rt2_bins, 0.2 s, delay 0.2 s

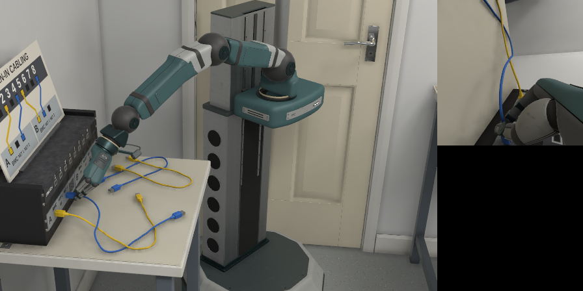R 15 -810 56, -51 -37 -78, 63 -78 -4, 0, tips 20 40 124, 17 52 126, 6 44 65. Base. Camera 1286 -1706 949, -59 68 -44, 75 66 1

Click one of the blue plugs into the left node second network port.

0 135 133 138 128 128 130 210 127 126 128 128 130 128 128 128 129 128 128 128
